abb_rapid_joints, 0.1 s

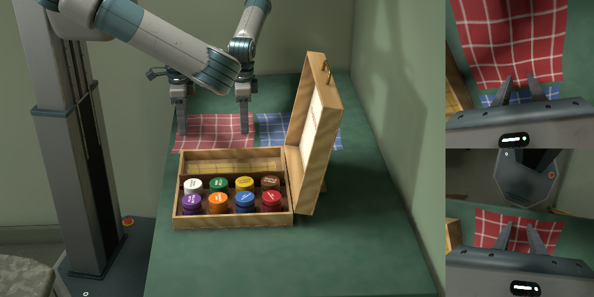R joints 63 2 -120 121 -130 82 -62, 251 43 819, 0 0 -100, -22 98 0, 40. L joints 64 27 -106 111 57 -75 105, 443 83 818, 0 0 -100, -22 97 0, 40. Torso joints 847. Base. Camera 811 -1515 1751, -23 82 -52, 97 24 -5
T_ROB_R: MoveAbsJ [62.5,1.5,-120.3,121.4,-129.8,81.7,-62.1], vmax, fine, tool0;
T_ROB_R: g_MoveTo 39.8;
T_ROB_L: MoveAbsJ [64.4,26.7,-105.6,111.4,57.5,-75.0,105.3], vmax, fine, tool0;
T_ROB_L: g_MoveTo 40.4;
Set_torso [847.2];
Set_base [0.0,0.0,0.0];

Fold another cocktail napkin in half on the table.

T_ROB_R: MoveAbsJ [62.1,1.3,-120.5,120.6,-130.1,81.3,-62.4], vmax, fine, tool0;
T_ROB_L: MoveAbsJ [64.0,26.8,-105.8,111.0,57.1,-74.6,105.0], vmax, fine, tool0;
